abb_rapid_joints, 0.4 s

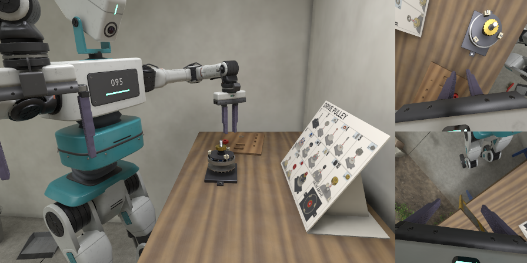R joints 138 75 -107 121 -64 109 -106, 320 -340 1101, 0 0 -100, 44 90 0, 128. L joints 77 81 -71 117 -89 96 -5, 371 390 953, 0 0 -100, -65 -76 0, 32. Torso joints 361. Camera 765 -570 1273, -48 83 -30, 87 49 -5
T_ROB_R: MoveAbsJ [137.6,75.4,-106.7,120.6,-64.0,109.2,-106.0], vmax, fine, tool0;
T_ROB_R: g_MoveTo 128.0;
T_ROB_L: MoveAbsJ [77.4,81.5,-71.1,116.7,-88.7,96.2,-5.3], vmax, fine, tool0;
T_ROB_L: g_MoveTo 31.6;
Set_torso [360.6];

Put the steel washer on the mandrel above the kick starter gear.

T_ROB_R: MoveAbsJ [137.6,75.3,-106.7,120.6,-64.0,109.2,-105.9], vmax, fine, tool0;
T_ROB_L: MoveAbsJ [71.7,92.0,-72.9,108.1,-89.8,88.5,-24.0], vmax, fine, tool0;
